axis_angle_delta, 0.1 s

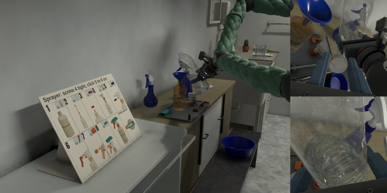R 824 48 172, 78 -39 -50, -7 -84 54, 84. L 718 208 238, 60 -66 -45, -43 -74 51, 32. Base. Camera 278 1684 535, 46 -84 -28, -88 -48 0

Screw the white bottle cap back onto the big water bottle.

right position: 4.0 0.4 -0.2; rotation: 0.80 -0.58 0.11 9.4; gripper: 7.5
left position: 0.8 -0.3 6.2; rotation: -0.22 0.85 0.47 21.1; gripper: 2.3
base: 0.0 0.0 0.0
